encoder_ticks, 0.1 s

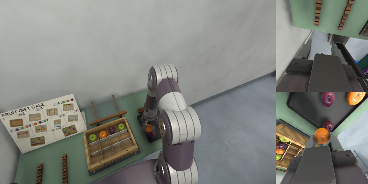R joints 13 27 38 106 -4 9 31, 361 -263 127, 0 -1 -100, -65 -76 1, 51. L joints 50 9 49 107 -1 15 -49, 244 407 169, -1 0 -100, 0 -100 0, 70. Torso joints 811. Base. Camera 16 -32 887, 63 -28 -72, -40 -92 0
2200,2350,2482,3253,1998,2153,2404,51,2615,2156,2601,3260,2036,2224,1492,70,811,0,0,2048

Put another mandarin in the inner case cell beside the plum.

2086,2356,2478,3248,2028,2156,2461,49,2615,2157,2601,3259,2039,2224,1489,70,811,0,0,2048
